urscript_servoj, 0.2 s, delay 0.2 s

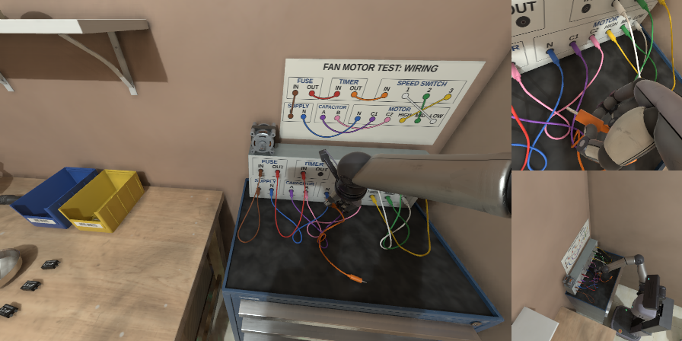R joints 151 27 22 106 -65 -51 121, 525 -166 1112, 15 41 -90, 36 -87 -34, 1, tips 15 28 90, 16 47 91, 6 38 53, -9 36 47. Torso joints 844. Base. Head 6 38. Camera 137 6 1530, 78 8 -61, 10 -100 0
servoj([2.6422, 0.4671, 0.3793, 1.8464, -1.1296, -0.8946, 2.1206])
rq_move(251)
set_thumb([0.015, 0.028, 0.090])
set_index([0.016, 0.047, 0.091])
set_middle([0.006, 0.038, 0.053])
set_ring([-0.009, 0.036, 0.047])
set_torso([0.844])
set_base([0.000, 0.000, 0.0000])
set_head([0.0992, 0.6613])

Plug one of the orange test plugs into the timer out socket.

servoj([2.5677, 0.3515, 0.3345, 1.7423, -1.0891, -0.8025, 2.4676])
rq_move(255)
set_thumb([0.017, 0.041, 0.083])
set_index([0.018, 0.035, 0.083])
set_head([0.0982, 0.6612])
